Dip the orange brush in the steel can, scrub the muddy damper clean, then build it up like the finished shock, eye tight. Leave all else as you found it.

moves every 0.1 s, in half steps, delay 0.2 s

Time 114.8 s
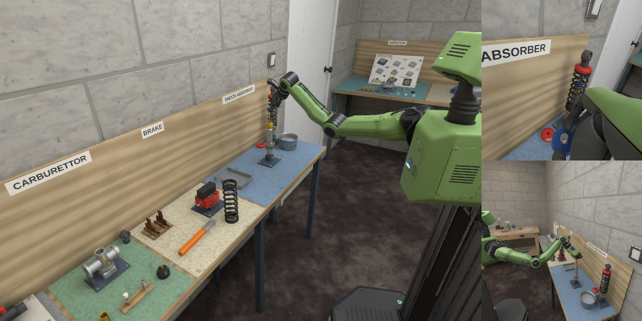C529 R534620594461592507517500599016t517525607i517568607m506545565r490542557e601619534

R502554499500506500500
R502536499
R500520500
R500508500
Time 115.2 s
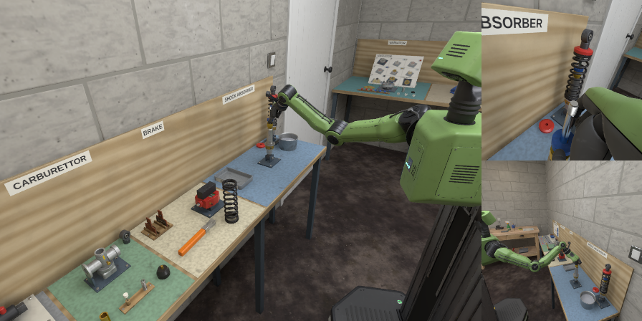C529 R534634594461592509522500598016t517525607i517568607m506545565r490542557e605627533

hold
hold
hold
hold
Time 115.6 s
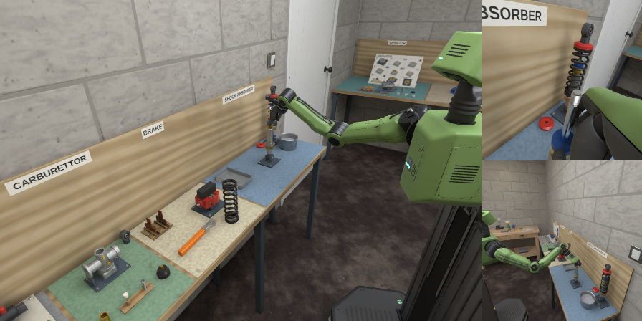C529 R534637594461592509522500597016t518525606i517568607m506545565r490542557e605628533

Rt499502500i500497501
Rt501498508i499505511m500499501
Rt498485516i497521518m500499504r500499503
Rt498472516i497531514m500499507r500499505
Rt497468508i500526505m500499508r500498507
Rt500479501m500500506r500499506
Rt500491499i501507498
